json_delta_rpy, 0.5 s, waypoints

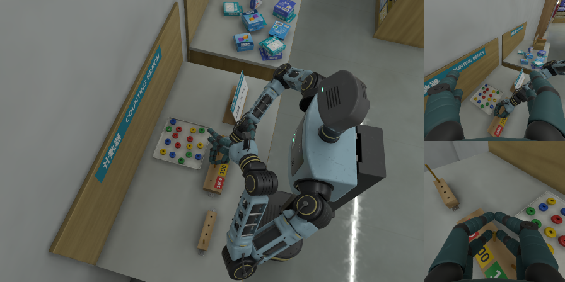R 413 -30 126, 52 59 -62, 75 -67 0, 0, tips 19 -7 131, 19 7 130, -19 11 131, -19 -10 131. L 359 58 574, 47 -82 -33, -88 -48 -7, 112, tips 19 66 131, 19 -66 131, -19 -66 131, -19 66 131. Base. Camera 353 531 1399, 6 -46 -89, -98 -19 3

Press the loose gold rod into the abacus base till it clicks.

{"right": {"position": {"x": -5.2, "y": 3.9, "z": 23.2}, "rotation": {"roll": 0.1, "pitch": 0.0, "yaw": 0.7}, "grip": 0.12, "thumb": {"thumb_x": 0.0, "thumb_y": -7.5, "thumb_z": 0.9}, "index": {"index_x": 0.0, "index_y": 7.7, "index_z": 1.1}, "middle": {"middle_x": 0.0, "middle_y": 4.6, "middle_z": 0.0}, "ring": {"ring_x": 0.0, "ring_y": -5.0, "ring_z": -0.1}}, "left": {"position": {"x": -0.1, "y": 0.2, "z": 0.0}}}
